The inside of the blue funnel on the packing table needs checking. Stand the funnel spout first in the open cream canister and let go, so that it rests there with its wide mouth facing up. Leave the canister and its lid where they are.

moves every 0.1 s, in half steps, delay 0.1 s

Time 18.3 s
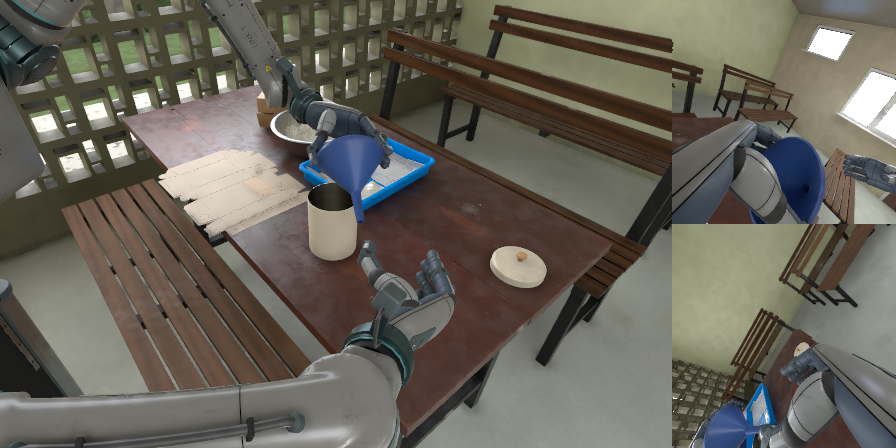C539 R523587342485500599592536514070t515505622i521590623m504590623r487590619l472590604e424559277 L511588405515542410401506486093t515516618i521394618m504396622r487395620l472402600e440503415

L492494525536504504500
L490494525536504504500
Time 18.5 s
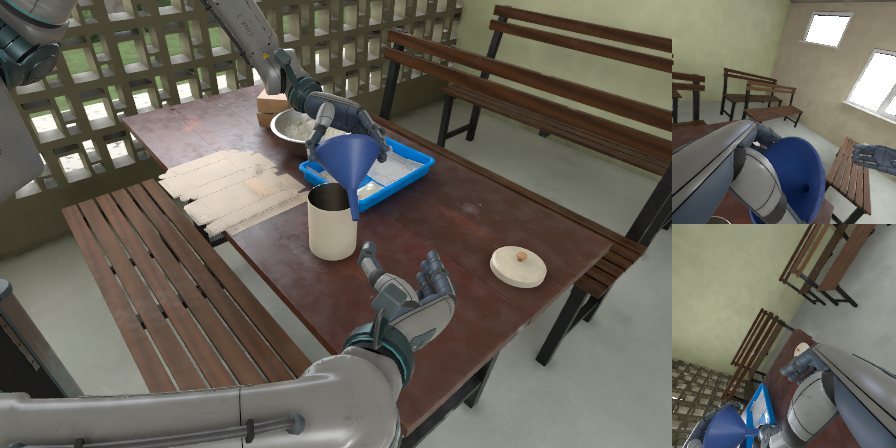C539 R523587342485500599592536514070t515505622i521590623m504590623r487590619l472591604e424559277 L510588408513554417401507489093t515516618i521394618m504396622r487395620l472402600e438500411

L490496525536504502500
L490496525536506502500
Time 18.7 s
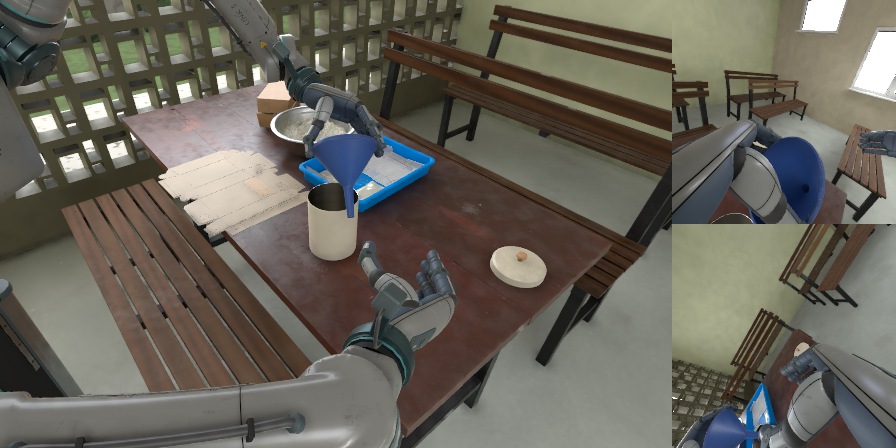C539 R523587342485500599592536514070t515505622i521590623m504590623r487590619l472591604e424559277 L509588411511565425401506491093t515516618i521394618m504396622r487395620l472402600e436498406

L490498525538506502500
L492498525538504502500
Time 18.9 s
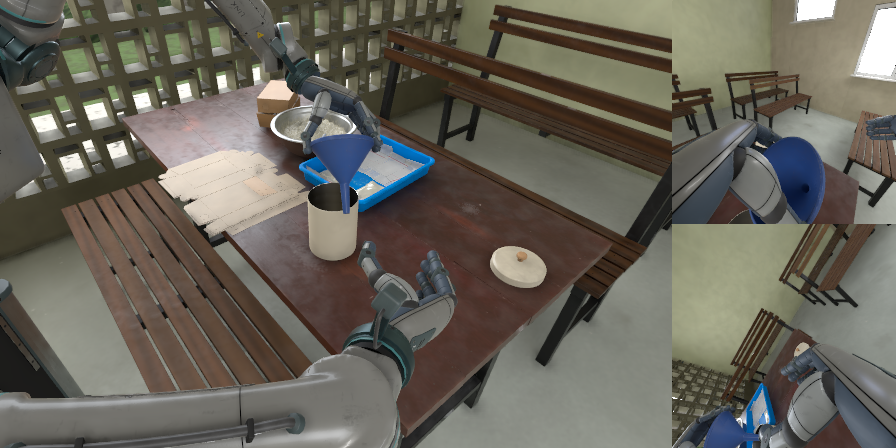C539 R523587342485500599592536514070t515505622i521590623m504590623r487590619l472591604e424559277 L507588414509575434400507494093t516516618i521394618m504396622r487395620l472402600e434497402

L492498525536504502500
L490500523536504502500e480490474
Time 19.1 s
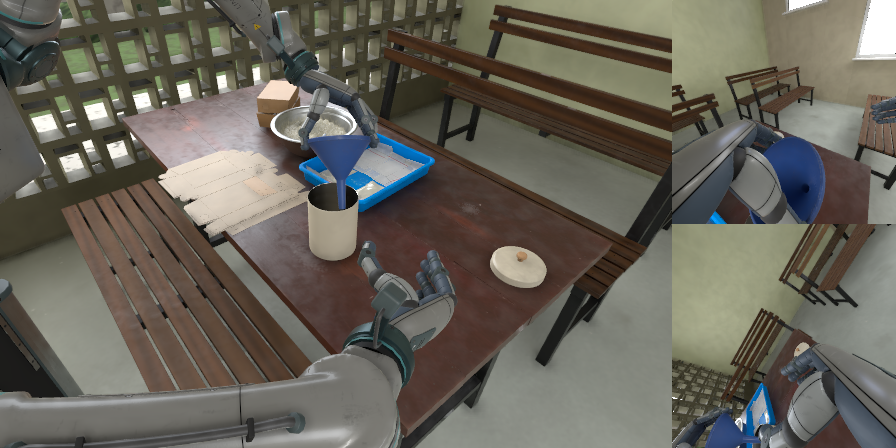C539 R523587342485500599592536514070t515505622i521590623m504590623r487590619l472591604e424559277 L506588417508584446400507496093t516516618i521394618m504396622r487395620l472402600e433497397

L490504523538504502500e475478492
L490506523538504504500e473476502
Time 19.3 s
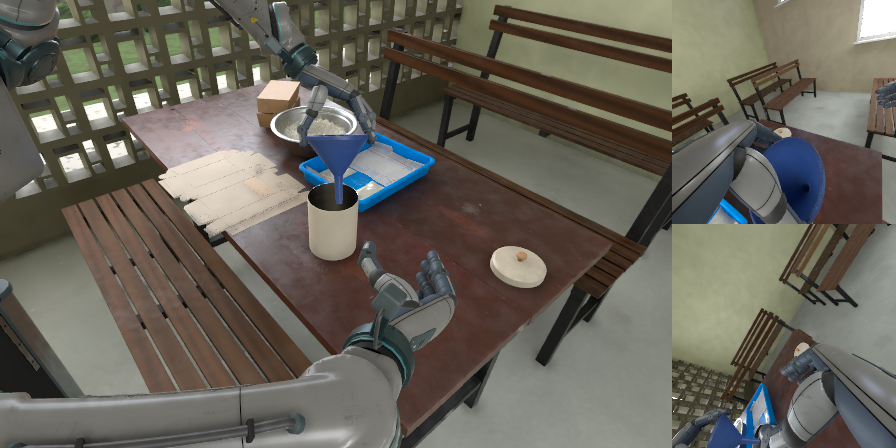C539 R523588342485500599592536514070t515505622i521590623m504590623r487590619l472591604e424559277 L505588420507590457400506498093t516516618i521394618m504396622r487395620l472402600e431496394

L490506523536504504500e475478502
L491510517536504502500t499494502i500505502r501502500e478482500
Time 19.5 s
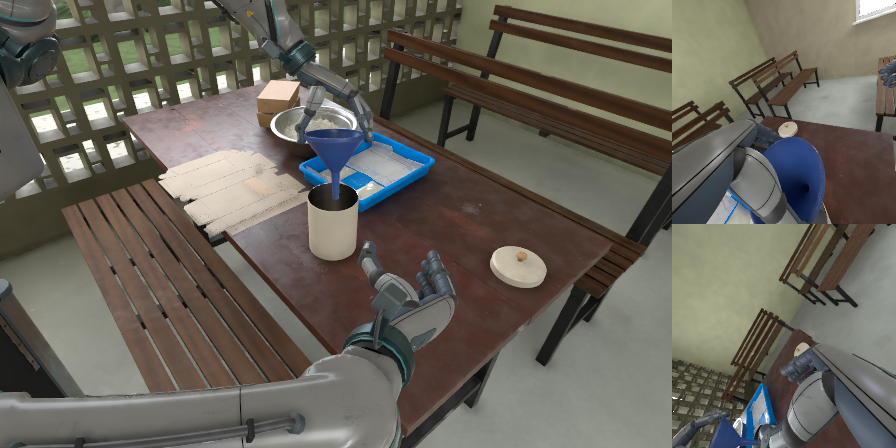C539 R523587342485500599592536514070t515505622i521590623m504590623r487590619l472591604e424559277 L504589423505595471400505501093t516516618i521394618m504396622r487395620l472402600e428493394

L494512511536506502500e480484499
L495512505530504503500e487492494
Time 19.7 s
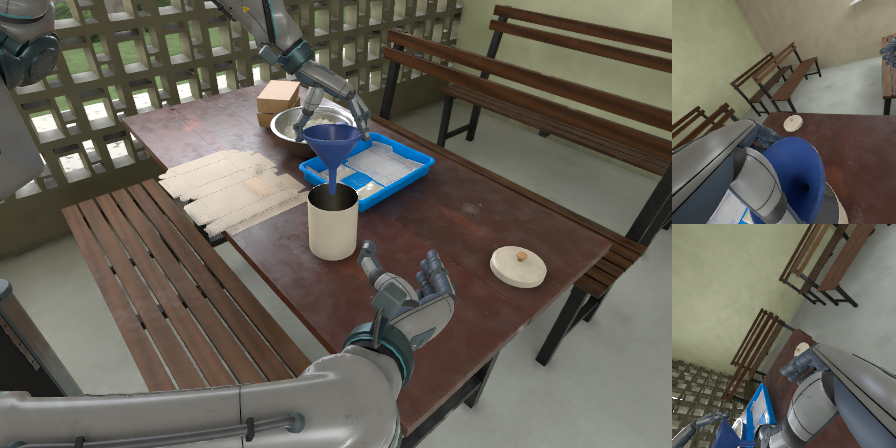C539 R523587342485500599592536514070t515505622i521590623m504590623r487590619l472591604e424559277 L503590425504599483400504503093t516516619i521394618m504396622r487395620l472402600e425491394

L498510502522502502500e491498490
L500506500t499495501i499505502r500502501
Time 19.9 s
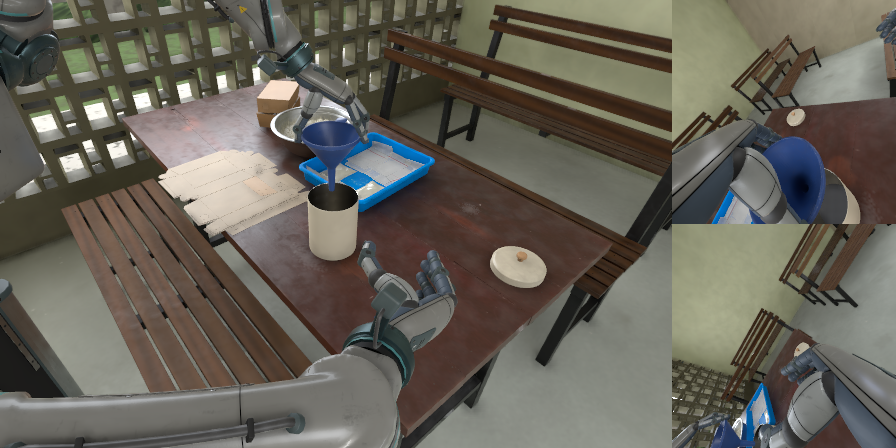C539 R523587342485500599592536514070t515505622i521590623m504590623r487590619l472591604e424559277 L503592426502600495400503505093t515516619i521393618m504395622r488396619l472402600e424490394

Lt499497500
L500502500500500500500i499504502
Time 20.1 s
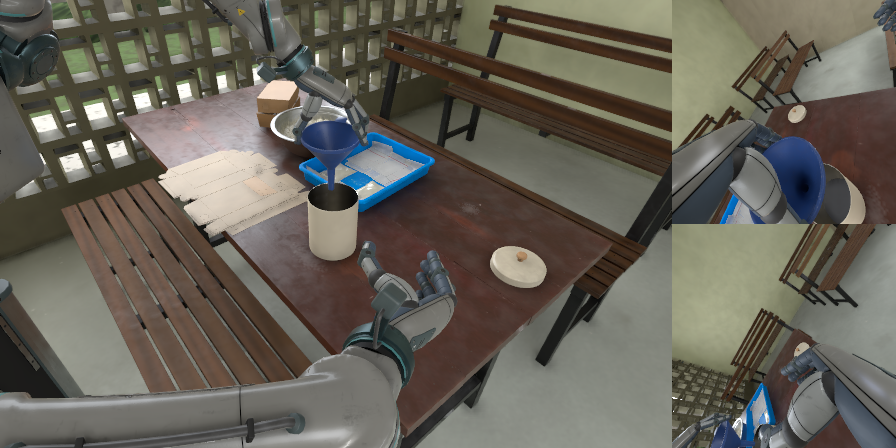C539 R523588342485500599592536514070t515505622i521590623m504590623r487590619l472591604e424559277 L503592426502600500400502505093t515516619i521393618m504395622r488396619l472402600e423490393

Lt499497500m501502501r500501500
Lt499495501i500505502
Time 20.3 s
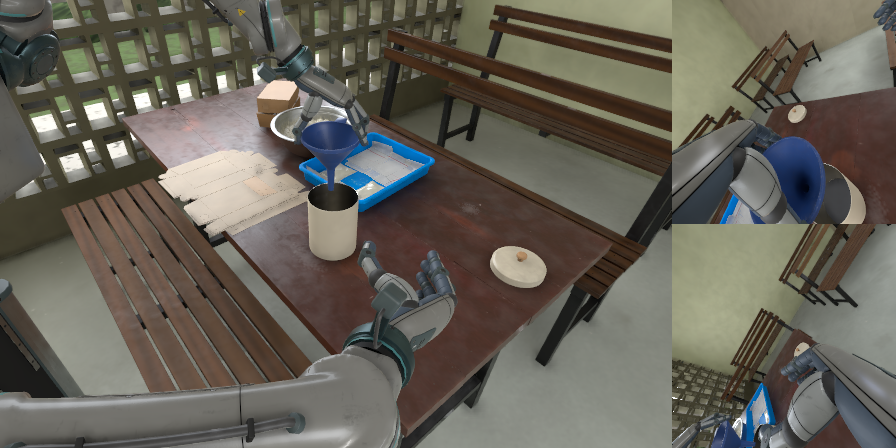C539 R523587342485500599592536514070t515505622i521590623m504590623r487590619l472591604e424559277 L503592427502600500400502505093t516517619i521393618m504396622r487396620l472402600e423490393

L500502500t499493502i500506502
L503514496r500502501
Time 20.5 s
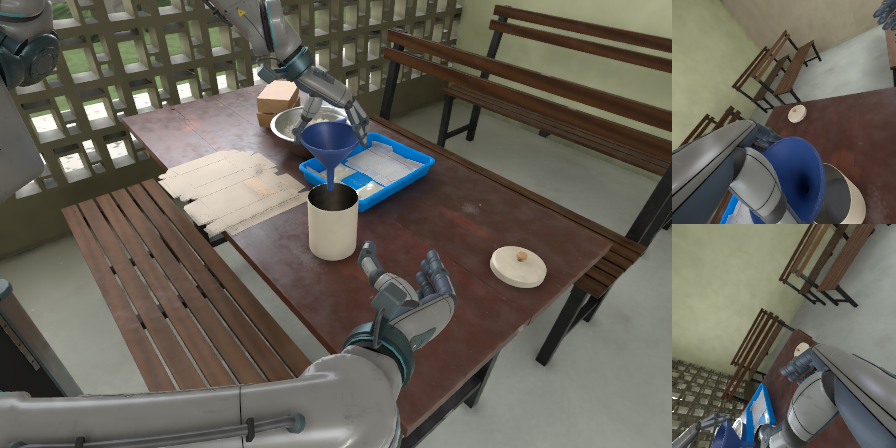C539 R523587342485500599592536514070t515505622i521590623m504590623r487590619l472591604e424559277 L503593426502600500400502505093t515517618i521393618m504395623r487396620l472402600e423490393

L505530493m500503500
L505552493i499507503
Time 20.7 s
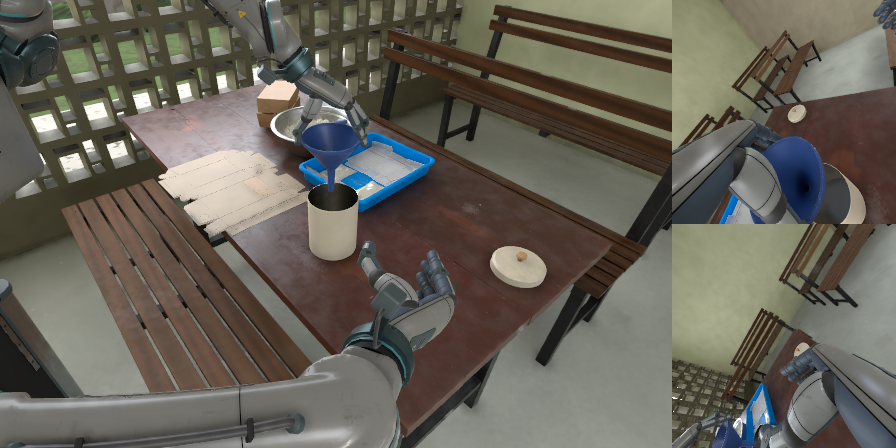C539 R523587342485500599592536514070t515505622i521590623m504590623r487590619l472591604e424559277 L503594426502600500400502505093t515516619i521393618m505395623r487396619l472402600e424491393

L505568495
L503574496498500502500
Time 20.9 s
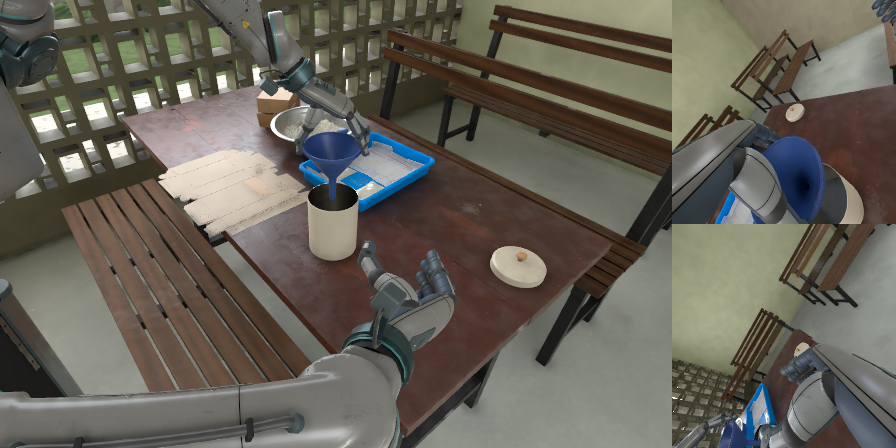C539 R523587342485500599592536514070t515505622i521590623m504590623r487590619l472591604e424559277 L503599425502600500400502505093t516516619i521393618m504395622r487396620l472402600e427493393

L502574498
L500564500498500500500t499496501i500505502m500503501r501502501
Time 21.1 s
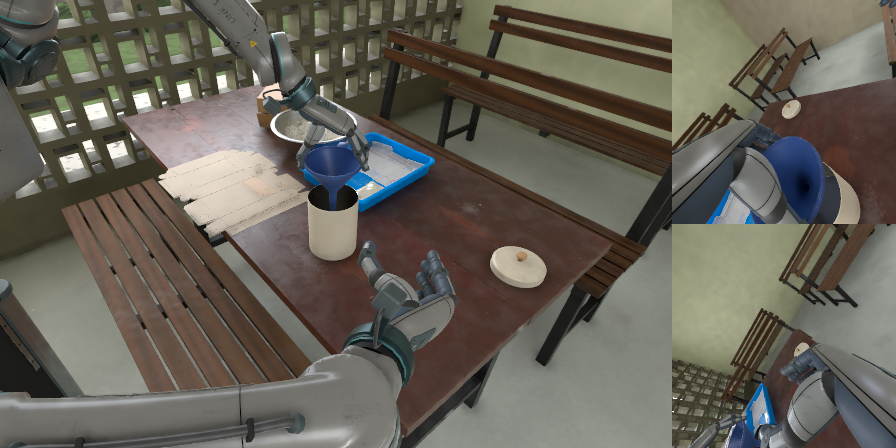C539 R523587342485500599592536514070t515505622i521590623m504590623r487590619l472591604e424559277 L504605425502600500400502505093t516516619i521393618m504395622r487396620l472402600e432497394

L500552500t499497500
L500538500m500502501r501501500
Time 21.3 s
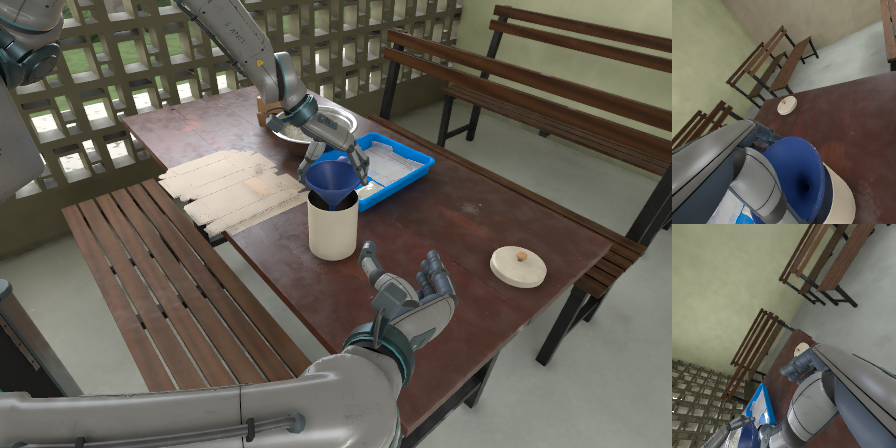C539 R523588342485500599592536514070t515505622i521590623m504590623r487590619l472591604e424559277 L504615425502600498400502505093t515516619i521393618m504395622r487396620l472402600e437502394

L498528500498500500500
L500516500t498494501i499506502
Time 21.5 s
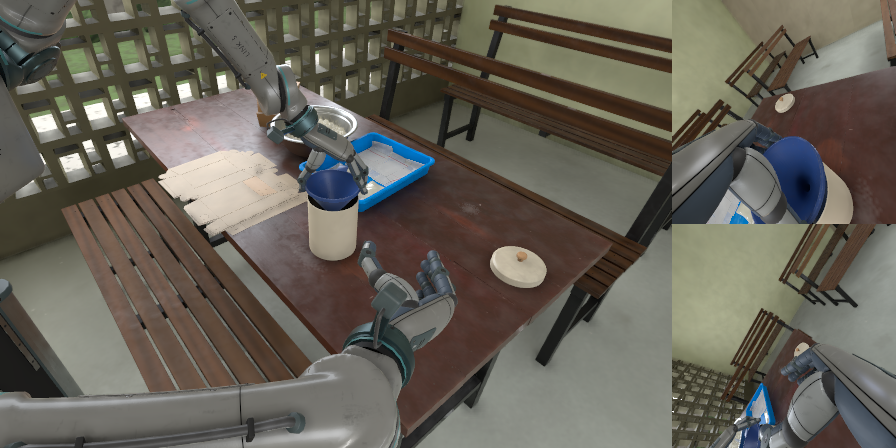C539 R523587342485500599592536514070t515505622i521590623m504590623r487590619l472591604e424559277 L504619425502600498400502505093t516517619i521393618m504396623r488396620l472402600e439506393

L500510500
L500506500m500503500r500502501
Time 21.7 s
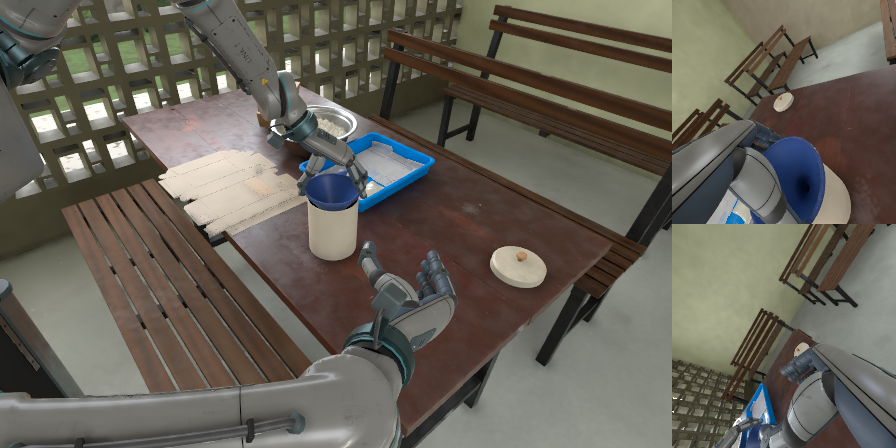C539 R523587342485500599592536514070t515505622i521590623m504590623r487590619l472591604e424559277 L504621425502600497400502505093t515517619i521393618m504395623r488396620l472402600e440507393

Lt500494501r500503501
hold
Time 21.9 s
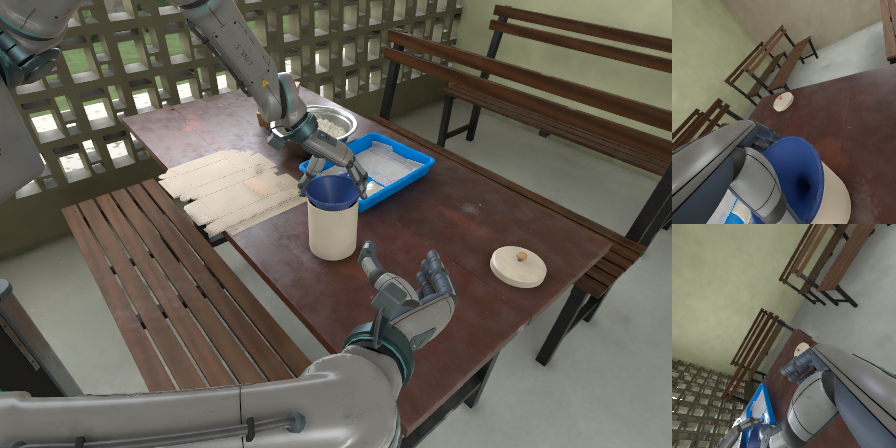C539 R523587342485500599592536514070t515505622i521590623m504590623r487590619l472591604e424559277 L504622425502600497400502505093t515516619i521393618m504395623r488395620l472402600e441508393

Lr501502501
Lt503496502i500505502m500502501r500501500
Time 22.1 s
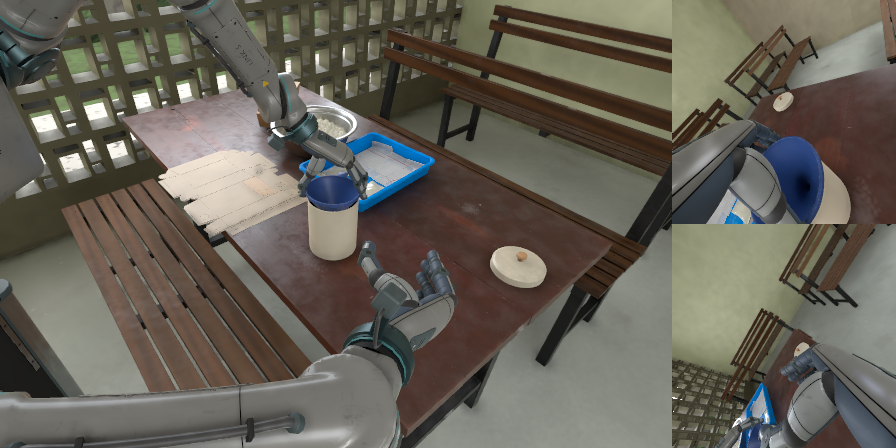C539 R523587342485500599592536514070t515505622i521590623m504590623r487590619l472591604e424559277 L504622425502600497400502505093t515516619i521393618m504395623r487396620l472402600e441508393

L500498500t499499501i500502501m500501501r500501500
L500496500t498501499i500499499m500499500r500499499l500499499
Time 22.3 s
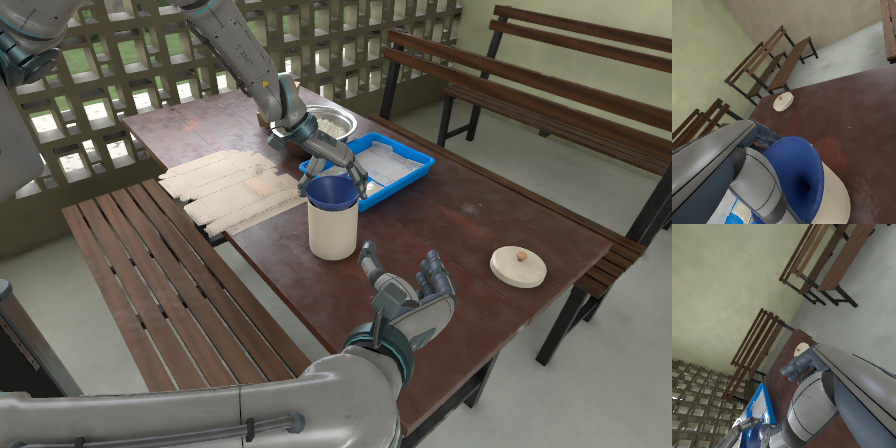C539 R523587342485500599592536514070t515505622i521590623m504590623r487590619l472591604e424559277 L504622425502600497400502505093t516516619i521393618m504395623r487395620l472402600e441508393

L500486500t500503498i500495497m500497498r500497498l500496498
L500472500t500505498i500495497m500495497r500496498l500494497
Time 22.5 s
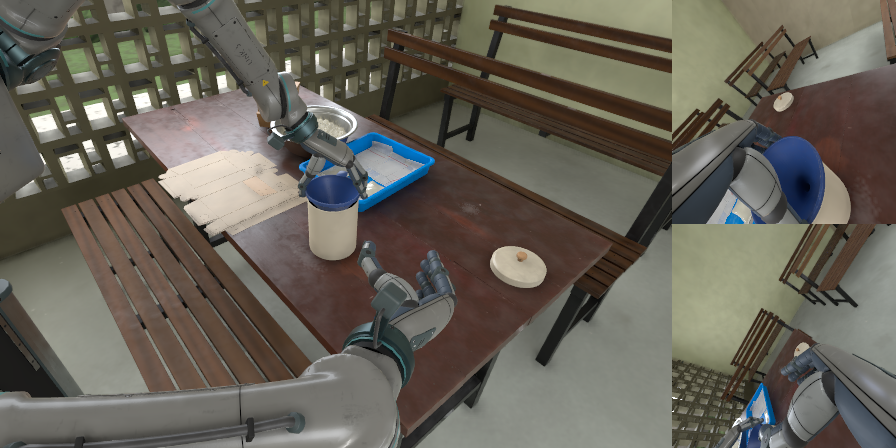C539 R523587342485500599592536514070t515505622i521590623m504590623r487590619l472591604e424559277 L504621425502600497400502505093t515517619i521392617m504394623r487395619l472402600e440507394

L500452500t503512494i500484486m500483488r500480487l499486490
L500434502t498516488i500485487m500482487l498483486
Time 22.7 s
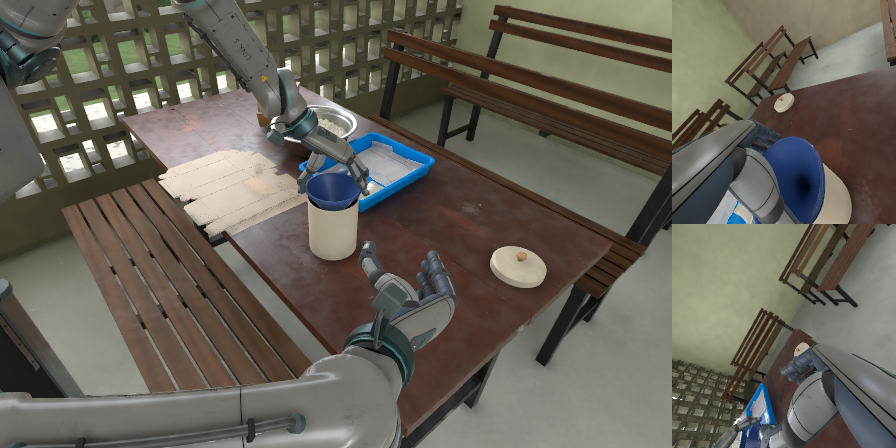C539 R523588342485500599592536514070t515505622i521590623m504590623r487590619l472591604e424559277 L504619425502600497400502505093t516519617i521388616m504392621r487393618l472399599e439505394

L501424506t499511491i500489490r501486490e460452510
L502422511i500495495m500492493r501493494
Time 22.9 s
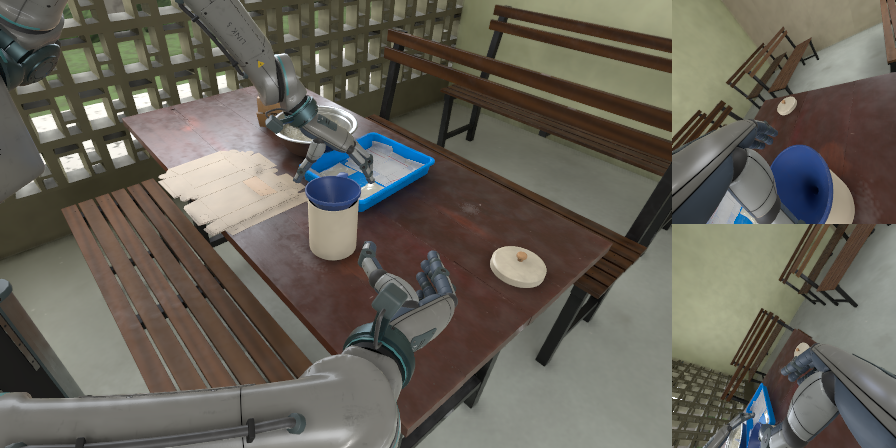C539 R523587342485500599592536514070t515505622i521590623m504590623r487590619l472591604e424559277 L504612425502600497400502505093t517530613i521378607m504380613r487379610l471389591e435500395

L502436511t500500499r500496496l499495495
L503456509r500497497l499496495
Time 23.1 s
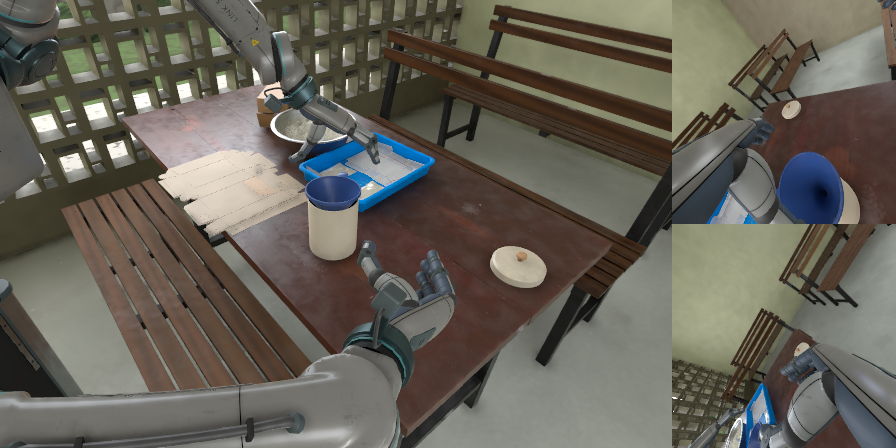C539 R523587342484500599592536514070t515505622i521590623m504590623r487590619l472591604e424559277 L504603426502600497400502505093t515534608i521374603m504374608r488374606l470382585e430495396

L503476505
L502492502
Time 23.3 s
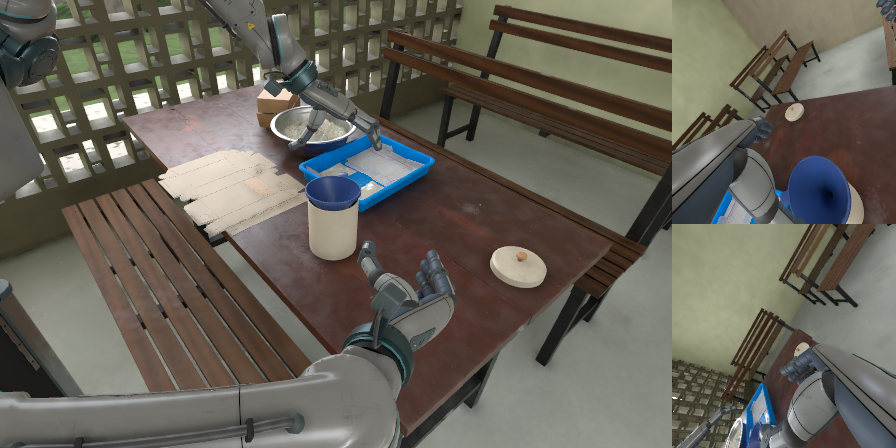C539 R523587342485500599592536514070t515505622i521590623m504590623r487590619l472591604e424559277 L504598427502600497400502505093t515534607i521373602m504372606r488372603l469380582e428492397

hold
hold
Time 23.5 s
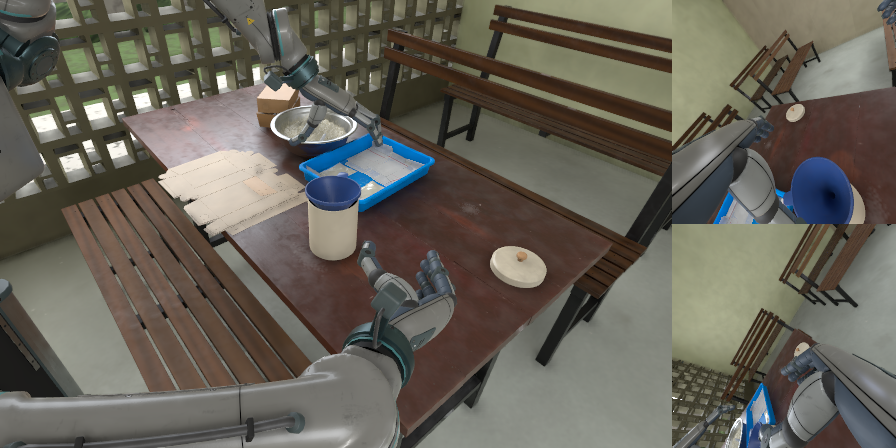C539 R523587342485500599592536514070t515505622i521590623m504590623r487590619l472591604e424559277 L504597427502600497400502505093t515534607i521373602m504372606r488372603l469379580e427492397

hold
hold
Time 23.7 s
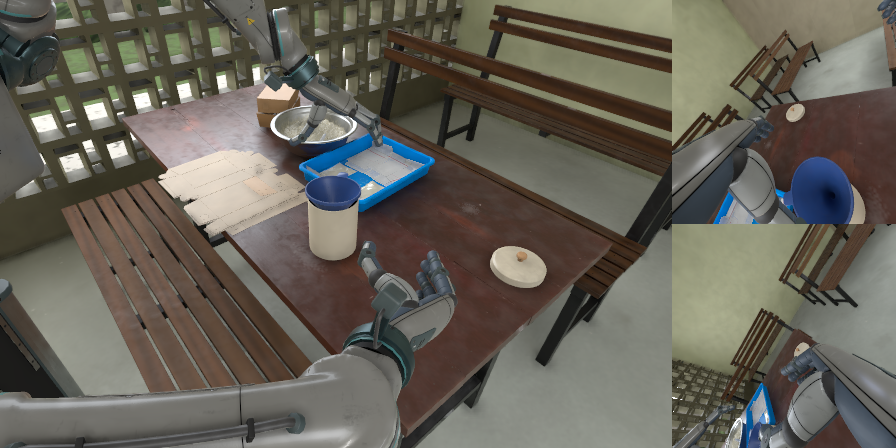C539 R523587342485500599592536514070t515505622i521590623m504590623r487590619l472591604e424559277 L504597427502600497400502505093t515534607i521373602m504372606r488371603l469379580e427492397

hold
hold
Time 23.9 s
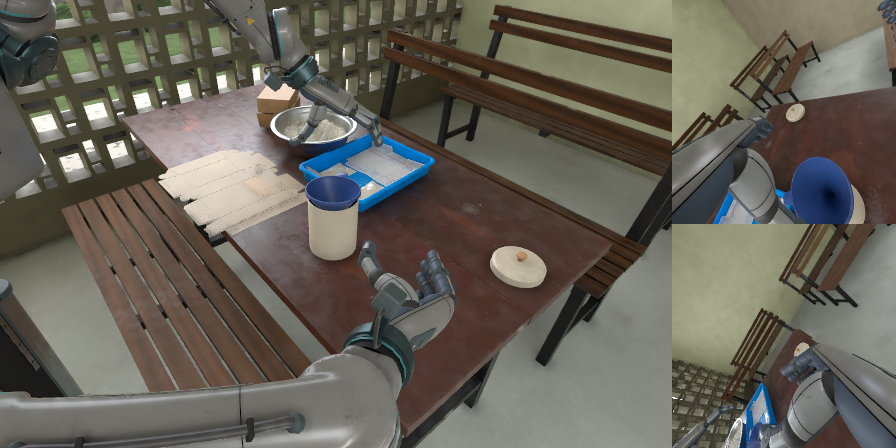C539 R523587342485500599592536514070t515505622i521590623m504590623r487590619l472591604e424559277 L504597427502600497400502505093t515534607i521373602m504372606r488371603l469379580e427492397

hold
hold
